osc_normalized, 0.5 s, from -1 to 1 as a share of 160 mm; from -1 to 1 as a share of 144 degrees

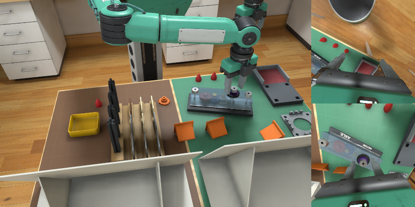R 642 22 94, 0 0 -100, -2 100 0, 48. L 451 218 153, 0 0 -100, 0 100 0, 110. Camera 1158 -494 673, -67 29 -68, 43 90 -5

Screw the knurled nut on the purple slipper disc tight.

[0.007, 0.003, -0.003, -0.001, 0.002, 0.224, 1.00, 0.000, 0.000, 0.000, 0.000, 0.000, 0.000, -1.00]
